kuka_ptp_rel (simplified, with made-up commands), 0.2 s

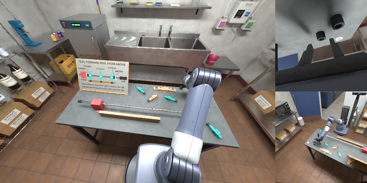R joints 14 60 63 -54 58 106, 612 -291 899, 1 -70 -71, 100 1 1, 46. Torso joints 502. Base. Head 8 48. Camera 20 164 1526, 66 9 -74, 14 -99 0

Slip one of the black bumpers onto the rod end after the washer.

PTP_REL {A1 -0.11, A2 0.19, A3 -0.19, A4 -0.35, A5 0.28, A6 0.21}
